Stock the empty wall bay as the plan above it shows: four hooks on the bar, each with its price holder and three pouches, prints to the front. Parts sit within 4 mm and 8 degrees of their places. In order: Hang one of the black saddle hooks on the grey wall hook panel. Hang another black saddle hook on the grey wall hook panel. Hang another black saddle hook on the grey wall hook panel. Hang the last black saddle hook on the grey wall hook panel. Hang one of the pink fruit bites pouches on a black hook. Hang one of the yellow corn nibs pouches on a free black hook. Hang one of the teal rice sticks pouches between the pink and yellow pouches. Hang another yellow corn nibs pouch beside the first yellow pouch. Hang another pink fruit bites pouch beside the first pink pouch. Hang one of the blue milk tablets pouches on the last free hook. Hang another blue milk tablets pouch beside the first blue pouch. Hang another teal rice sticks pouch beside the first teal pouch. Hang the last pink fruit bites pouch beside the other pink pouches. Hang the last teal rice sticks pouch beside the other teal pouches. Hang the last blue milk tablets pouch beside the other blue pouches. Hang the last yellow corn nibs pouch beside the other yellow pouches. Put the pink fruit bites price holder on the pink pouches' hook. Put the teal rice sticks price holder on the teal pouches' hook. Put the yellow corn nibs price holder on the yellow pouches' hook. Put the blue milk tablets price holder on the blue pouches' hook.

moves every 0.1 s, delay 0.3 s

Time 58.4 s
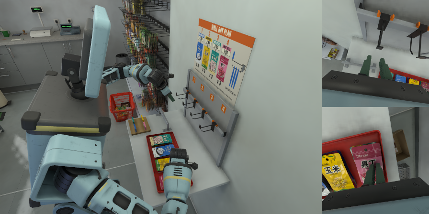C536 R519714370500600500525500403006e505655294 L519661484550585517531501405024e431626521

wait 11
R500501501
R499502504
R498502507
R498500508
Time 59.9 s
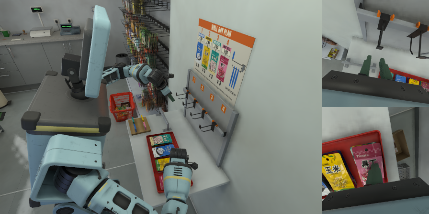C536 R519714371500600500525500403000e505655294 L519661484550585517531501405024e431626521

R499499508
R500496506
R500491503
R500483500
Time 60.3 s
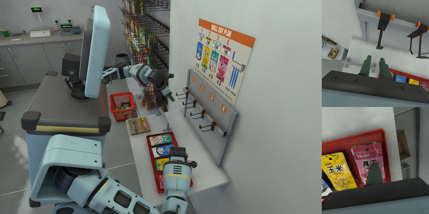C536 R519714373500600500525500403000e506656296 L519661484550585517531501405024e431626521

R500478498500500500525
R500478497
R501482498
R500490498
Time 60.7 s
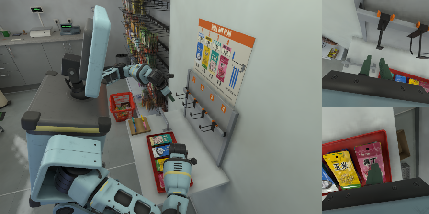C536 R519709374500600500525500403000e507654298 L519661484550585517531501405024e431626521

hold
hold
hold
hold
